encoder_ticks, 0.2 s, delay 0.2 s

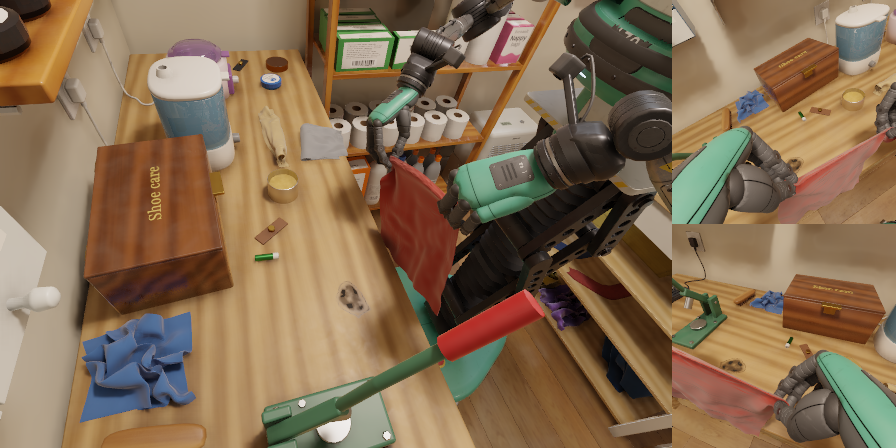R joints -4 50 -24 132 36 -55 58, 354 -98 179, -8 53 -85, 100 2 -8, 0, tips 16 46 121, 22 59 125, 4 56 124, -13 53 122, -28 55 109. L joints 11 40 -23 139 38 -89 49, 351 100 262, -12 -28 -95, -99 13 9, 0, tips 14 -42 125, 22 -50 126, 5 -50 126, -13 -47 122, -27 -48 109. Torso joints 440. Base. Camera 647 362 614, -24 -58 -78, -96 27 10
2001,2616,1773,3553,2462,1419,2707,0,16,46,121,22,59,125,4,56,124,-13,53,122,-28,55,109,2177,2500,1792,3633,2481,1039,2603,0,14,-42,125,22,-50,126,5,-50,126,-13,-47,122,-27,-48,109,440,0,0,2048

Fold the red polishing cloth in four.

2049,2695,1847,3631,2614,1332,2702,0,18,63,113,20,44,119,5,51,122,-13,52,122,-28,54,109,2086,2531,1868,3666,2528,1096,2614,0,18,-71,110,19,-32,117,5,-41,121,-13,-47,122,-27,-48,109,440,0,0,2048
